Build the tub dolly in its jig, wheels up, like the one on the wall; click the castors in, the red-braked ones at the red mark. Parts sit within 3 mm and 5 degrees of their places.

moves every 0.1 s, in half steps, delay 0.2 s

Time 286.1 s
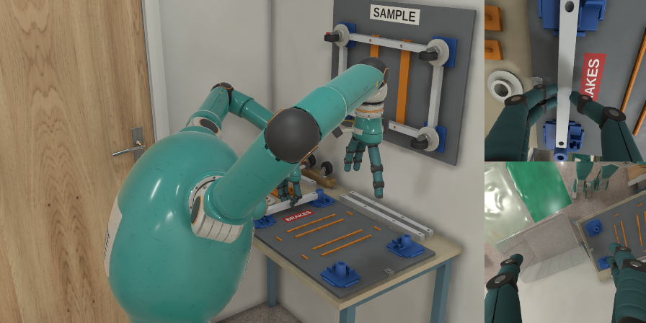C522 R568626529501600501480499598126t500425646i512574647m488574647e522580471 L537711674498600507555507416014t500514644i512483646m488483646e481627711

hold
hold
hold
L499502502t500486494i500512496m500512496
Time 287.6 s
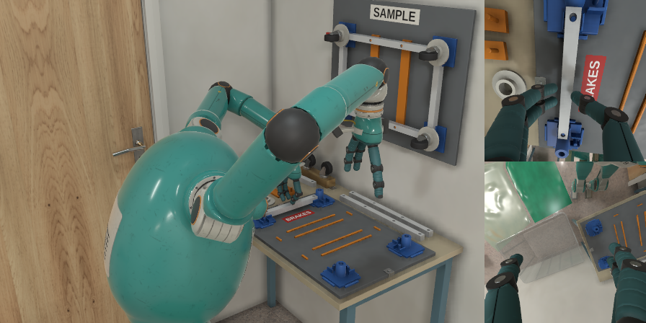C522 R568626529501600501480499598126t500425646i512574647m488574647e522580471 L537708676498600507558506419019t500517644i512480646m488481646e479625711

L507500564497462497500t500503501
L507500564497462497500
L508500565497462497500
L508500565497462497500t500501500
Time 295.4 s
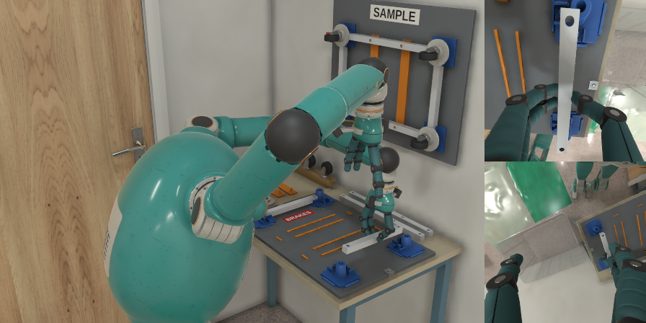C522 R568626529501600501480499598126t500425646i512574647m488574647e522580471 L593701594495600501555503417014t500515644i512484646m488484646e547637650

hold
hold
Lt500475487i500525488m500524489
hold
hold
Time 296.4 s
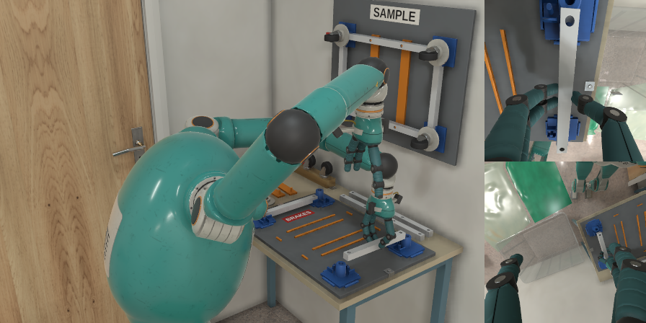C522 R568626529501600501480499598126t500425646i512574647m488574647e522580471 L594705592500600498554498416014t500515644i512484646m488484646e547639649

L500530500
L500526500
L500522500
L500520500
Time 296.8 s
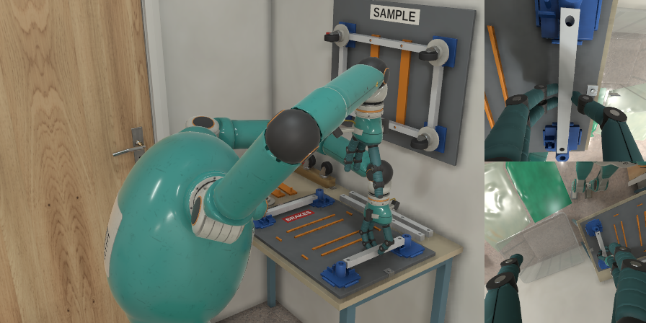C522 R568626529501600501480499598126t500425646i512574647m488574647e522580471 L594711592503600497554496416014t500515644i512484646m488484646e546642652

L500516500
L500508500
hold
hold
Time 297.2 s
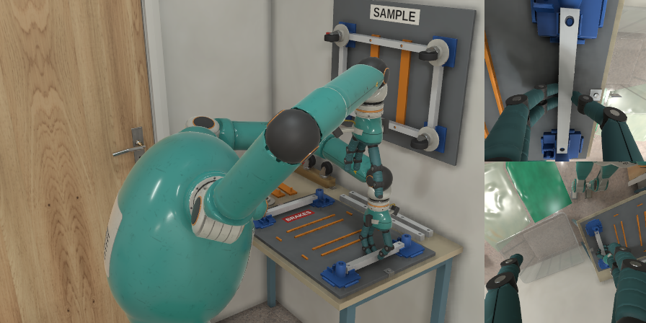C522 R568626529501600501480499598126t500425646i512574647m488574647e522580471 L594714592503600497554496416014t500515644i512484646m488484646e546645651

L500502500t500483492i500514495m500513495
Lt500496501i500503500m500502501
Lt500526508i500477506m500475507
Lt500547505i500452503m500454504
Lt500552500i500447499m500454500
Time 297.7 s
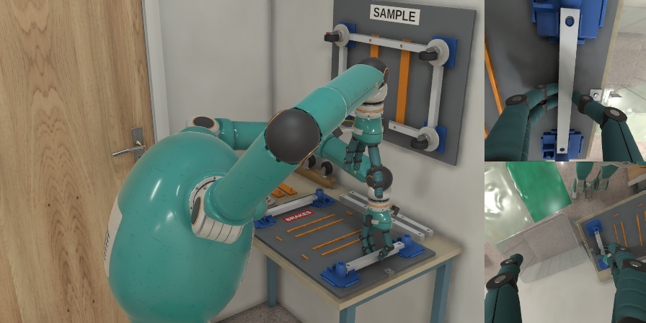C522 R568626529501600501480499598126t500425646i512574647m488574647e522580471 L594714592503600497554496416016t500517645i512483647m488483647e546645651

Lt500537495m500470497
Li500481495m500479495
Lt500509497
Lt500505498
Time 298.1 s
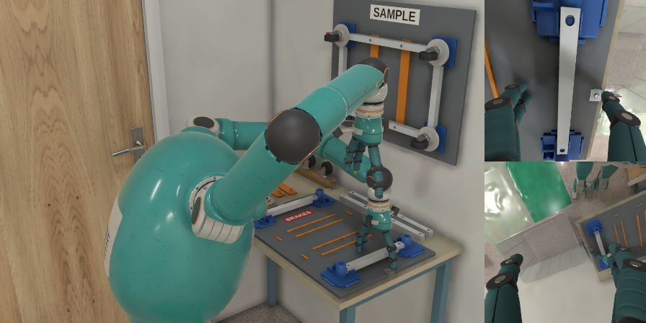C522 R568626529501600501480499598126t500425646i512574647m488574647e522580471 L594715592503600497554496416118t500569648i512431648m488436650e546645651

L499490502t500494499i500508500m500506499
L499474502t500489499i500512500m500511499
L494462513500496500500t500489499m500510499
L481464533500490500500t500491499i500510499m500510499
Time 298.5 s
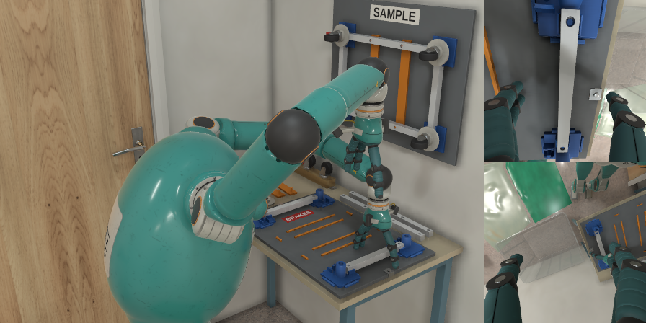C522 R568626529501600501480499598126t500425646i512574647m488574647e522580471 L594713593503600497554495416122t500571646i512432647m488431648e546644651

L468474558500482500500t500493500i500511500m500511500
L456488579499476502500t500493500i500511500m500512500
L448498593501472503500t500494500i500512500m500512500
L446502598501470503500t500493500i500511497m500512497
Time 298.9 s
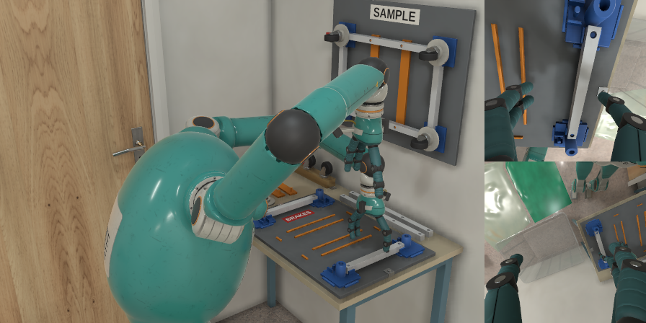C522 R568626529501600501480499598126t500425646i512574647m488574647e522580471 L589706601504600497562495422096t500559646i512446647m488445647e544640660

L446500597501470503500t500493500i500511492m500512492
L446500597501470503500t500492500i500513486m500513486
L446500597502470501500t500491497i500512487m500511487e431482577
L446500597500470500500t500491493i500511491m500510491e425478572
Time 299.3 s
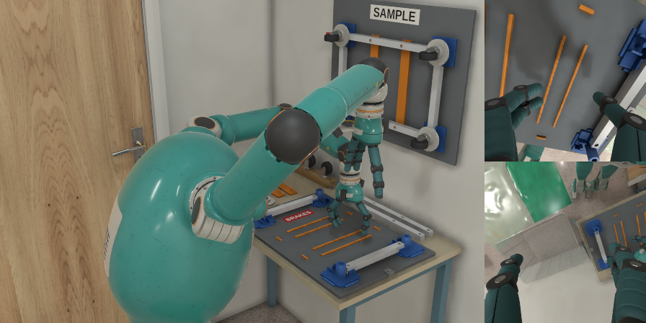C522 R568626529501600501480499598126t500425646i512574647m488574647e522580471 L577706622503600498578496437073t500551646i512460642m488461642e533638680

L446500597499470502500t500491490i500505496m500503496
L446500597501470503500t500488487i500503499m500503499
L448500597501470503500t500489490i500503500m500504500
L448500597501470503500t500491494
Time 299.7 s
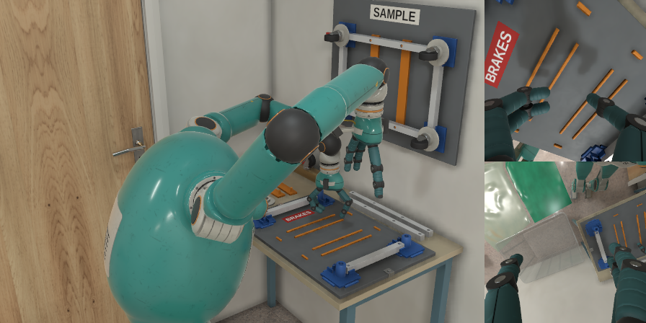C522 R568626529501600501480499598126t500425646i512574647m488574647e522580471 L565706644504600499590496457050t500539638i512472631m488471630e516634696

L446500597501470503500t500495499i500501500m500501500
L446500597499470502500t500501503i500504499m500504499
L446500597500470500500t500506502i500501500m500501500
L446500597502470501500t500496499
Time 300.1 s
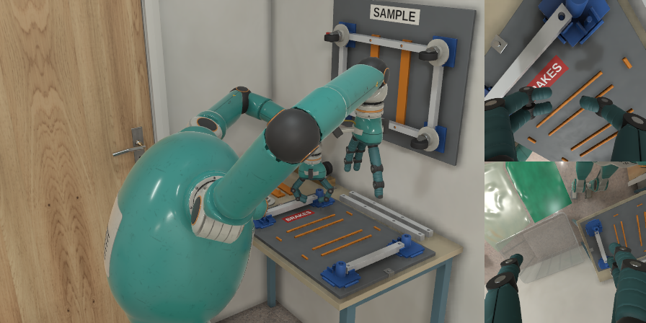C522 R568626529501600501480499598126t500425646i512574647m488574647e522580471 L553706665503600500598497478037t500528630i512474631m488474631e497630707

L446500597501470503500t500496497m500499500
L447500599499470502500t500495498i500499500m500499500
L446500598499470502500
L446500598502470501500
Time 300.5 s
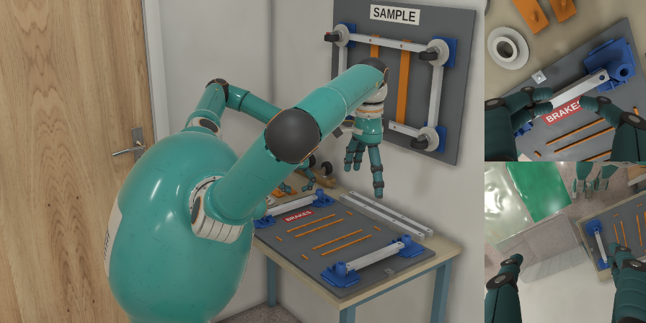C522 R568626529501600501480499598126t500425646i512574647m488574647e522580471 L541706686502600500600498501034t500527630i512476631m488476630e477623711

L446500597502472501500
L446500597499472502500
L448500597499470502500
L448500597500470500500
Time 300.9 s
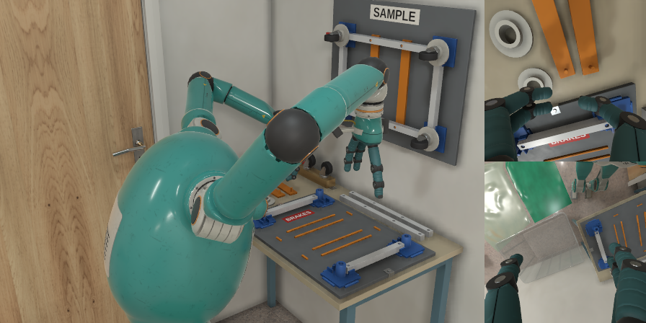C522 R568626529501600501480499598126t500425646i512574647m488574647e522580471 L529706707501600501597499523034t500526629i512475631m488475630e463616709

L446502597500470500500
L448506593502470501500
L456520579501476503500
L469542554499484502500
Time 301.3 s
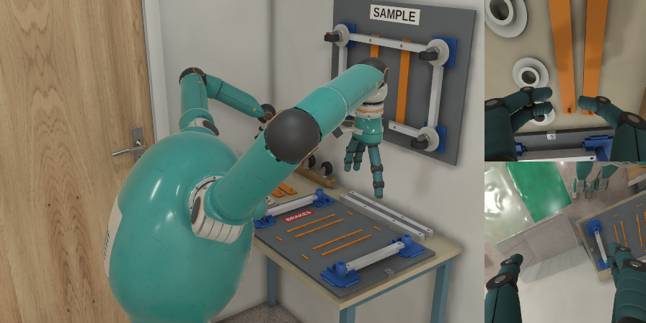C522 R568626529501600501480499598126t500425646i512574647m488574647e522580471 L518706728501600500590499544034t500526629i512475631m488475630e456612708

L482552531500490500500
L494542515
L498526504
L500512500
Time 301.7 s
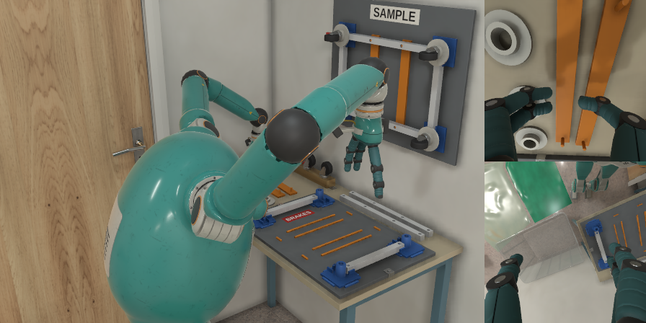C522 R568626529501600501480499598126t500425646i512574647m488574647e522580471 L512715739500600500584500554034t500526629i512475631m488475630e458614708

hold
L501500498
hold
hold
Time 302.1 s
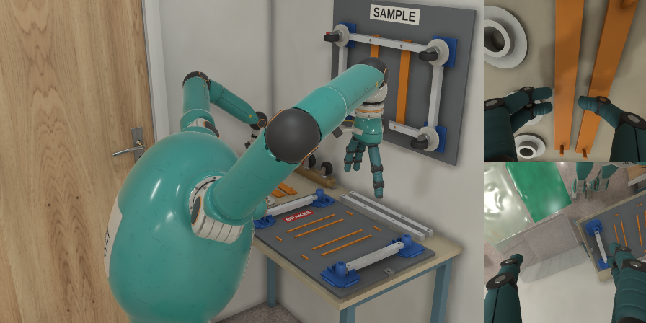C522 R568626529501600501480499598126t500425646i512574647m488574647e522580471 L512717739500600500584500554034t500526629i512475631m488475630e459616709

hold
L499512497501500503500
L500522496
L499526497
L500522500
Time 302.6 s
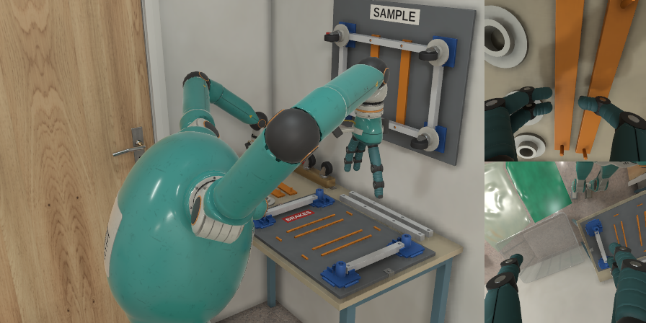C522 R568626529501600501480499598126t500425646i512574647m488574647e522580471 L512718739500600501584500554034t500526629i512475631m488475630e459616709

L500514500
hold
hold
hold
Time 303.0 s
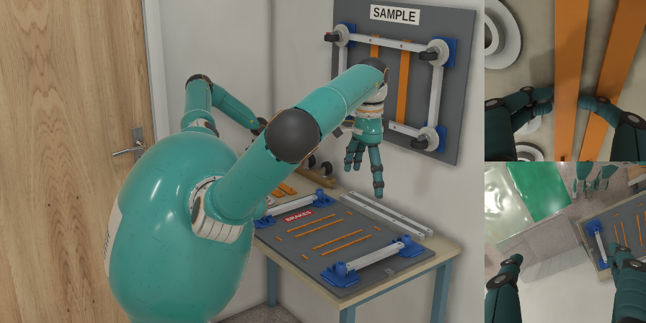C522 R568626529501600501480499598126t500425646i512574647m488574647e522580471 L512723738499600501584501554034t500526629i512475631m488475630e461618710

Lt500496500i500505500m500505500
hold
Lt500496500i500505500
Lt500501500i500501500m500500501
L500500500499500502500t500499499i500502499m500502499
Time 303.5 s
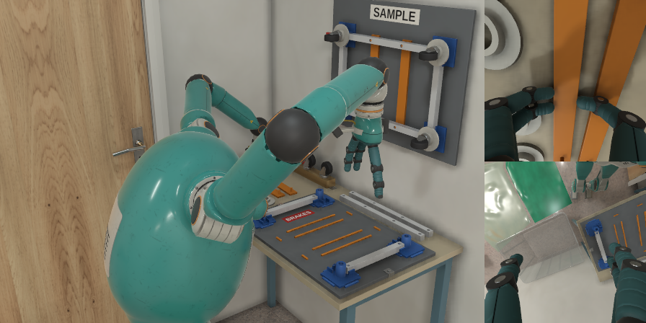C522 R568626529501600501480499598126t500425646i512574647m488574647e522580471 L512722738499600501584500554029t500524630i512478631m488478631e461618710

Lt500498498
Lt500497499i500503499m500503499
Lt500497499
Li500503499m500503499
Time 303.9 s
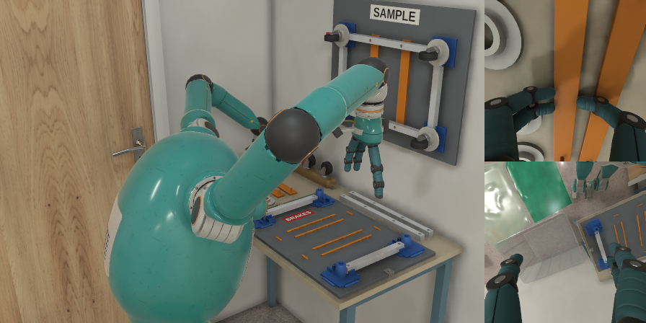C522 R568626529501600501480499598126t500425646i512574647m488574647e522580471 L512722738498600500584501554028t500524629i512479630m488479630e461619710

Lt500496498i500504499m500504499
Lt500495498
Lt500494498i500505499
L500500500
Lt500493497i500506498m500505498
L500498500
hold
L502488501
L502472501
L502454496501502498500
L504438491500504500500
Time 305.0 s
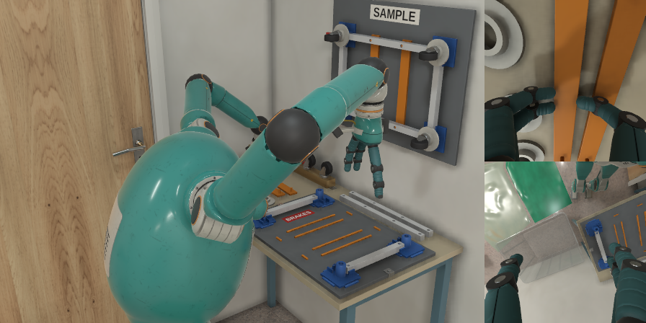C522 R568626529501600501480499598126t500425646i512574647m488574647e522580471 L512720738498600500584501554027t500524630i512479631m488479631e461618710

L511436476500512500500
L521448457500522500500
L528468440500530500500
L533486431500534500500
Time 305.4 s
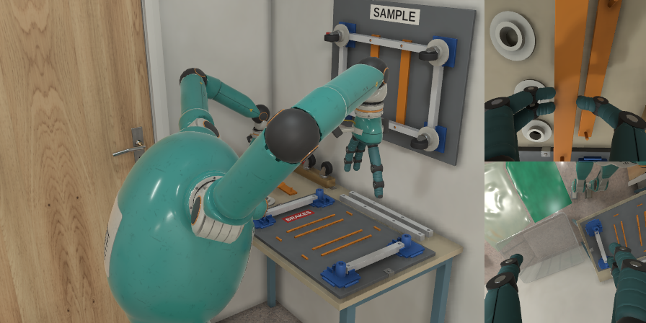C522 R568626529501600501480499598126t500425646i512574647m488574647e522580471 L513708735499600501588501548027t500524630i512479631m488479631e457613708

L534496428498536499500
L534500428498536499500
L534502428498536499500
L534500428500536500500
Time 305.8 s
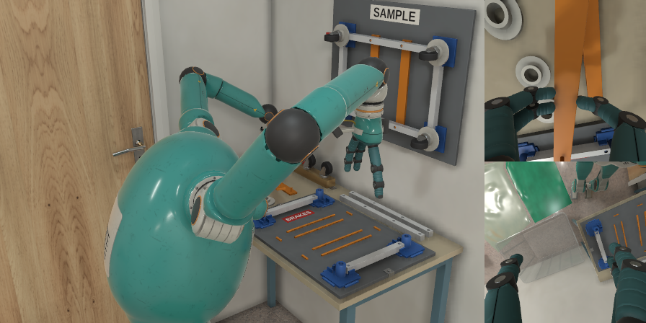C522 R568626529501600501480499598126t500425646i512574647m488574647e522580471 L521705720499600501597501524027t500524630i512479631m488479631e456611707

L534500428500536500500
L534500428498536499500
L534500428497536501500
L534500428500536500500
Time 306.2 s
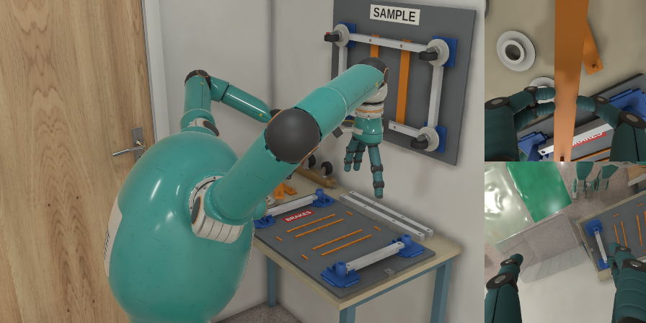C522 R568626529501600501480499598126t500425646i512574647m488574647e522580471 L528705704500600501600501497027t500524630i512479631m488479631e461615709

L532500427500536500500
L534500428498536499500
L533500429498536499500e550524500
L533500429500536500500e557522499
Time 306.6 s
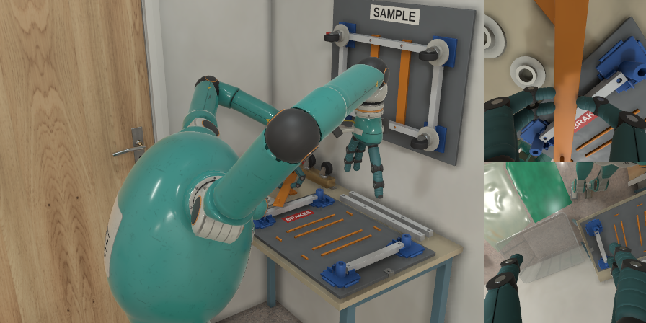C522 R568626529501600501480499598126t500425646i512574647m488574647e522580471 L535705688499600501595501470027t500524630i512479631m488479631e469620711

L534498428500536500500
L532500427498536499500
L534498428498536499500
L534500428500536500500
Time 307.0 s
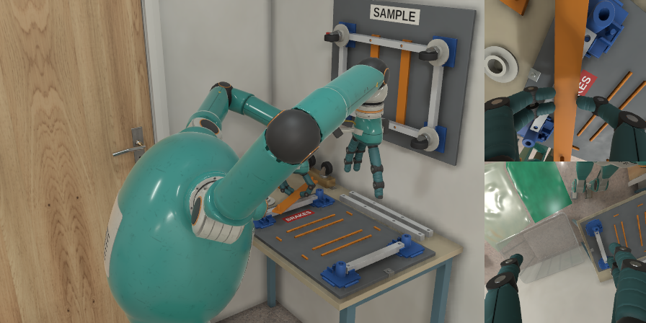C522 R568626529501600501480499598126t500425646i512574647m488574647e522580471 L543706673500600501584501445027t500524630i512479631m488479631e481626710

L533502429500536500500
L533506431500536500500
L527520440500530500500
L519540456498522499500
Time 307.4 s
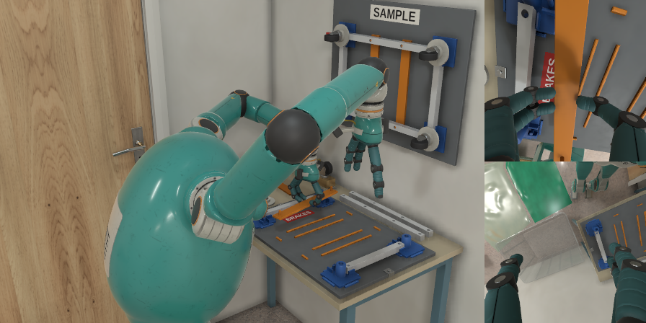C522 R568626529501600501480499598126t500425646i512574647m488574647e522580471 L550706657500600501566500425027t500524630i512479631m488479631e495633707

L511548476498512499500
L504540491
L501524498
L500510500500500500500
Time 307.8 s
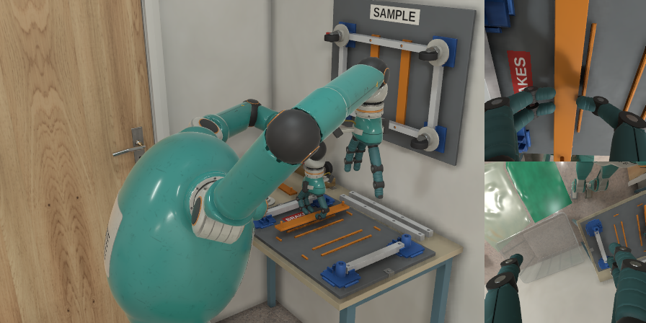C522 R568626529501600501480499598126t500425646i512574647m488574647e522580471 L554714649500600500554500416027t500524630i512479631m488479631e505640703

hold
hold
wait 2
L503500493501500498500
L508504486
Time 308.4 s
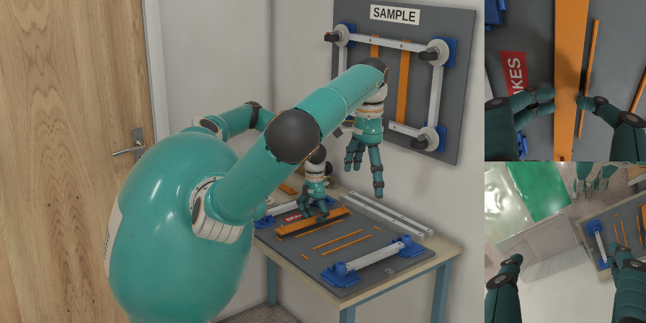C522 R568626529501600501480499598126t500425646i512574647m488574647e522580471 L554716649500600500554500416027t500524630i512479631m488479631e506642703

L507508488503500499500
L503512493
L501514498
L500516500e503500497
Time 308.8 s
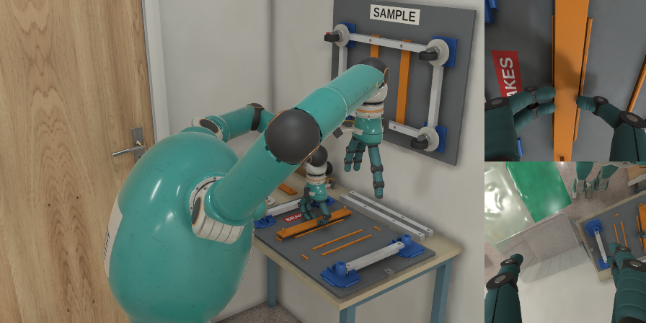C522 R568626529501600501480499598126t500425646i512574647m488574647e522580471 L556717647501600501554501416027t500524630i512479631m488479631e508643702

Le501498498
hold
hold
hold
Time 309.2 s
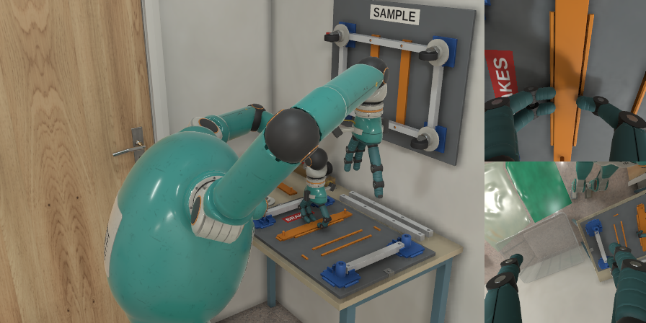C522 R568626529501600501480499598126t500425646i512574647m488574647e522580471 L556720647501600501554501416027t500524630i512479631m488479631e508644701

hold
Lt500495498i500505498m500504499
Lt500498499i500502499m500501499
L500500500t500501500i500499500m500499500
Lt500502500i500498500m500498500
Lt500504500i500496500m500496500
L500496500
L500482500
L500468504t500501500
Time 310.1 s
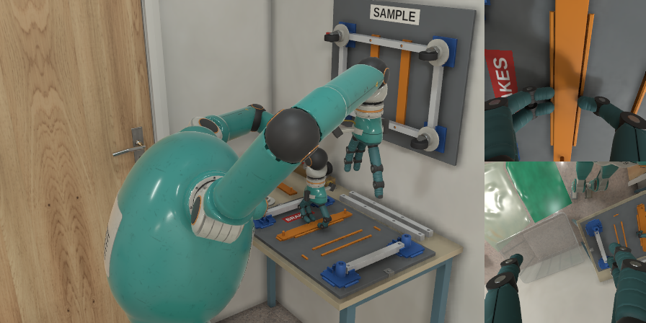C522 R568626529501600501480499598126t500425646i512574647m488574647e522580471 L556720647501600501554501416032t500526630i512477631m488477630e508644701

L494464519500492500500t500499500i500499500
L487468538500484500500
L481480557500474500500
L478494574499468502500
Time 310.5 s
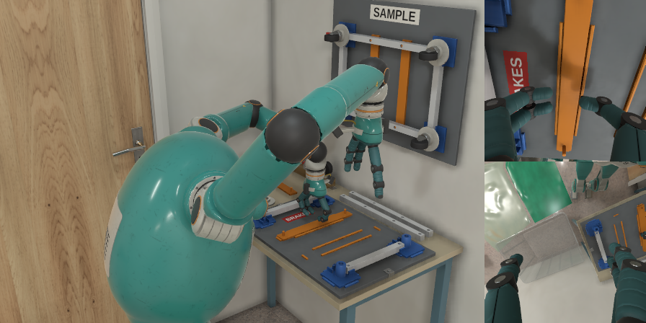C522 R568626529501600501480499598126t500425646i512574647m488574647e522580471 L555713650501600502558501418035t500527630i512475631m488475630e506641702

L476500579499464502500
L475500581500464500500
L475500581500464500500
L474500583500464500500
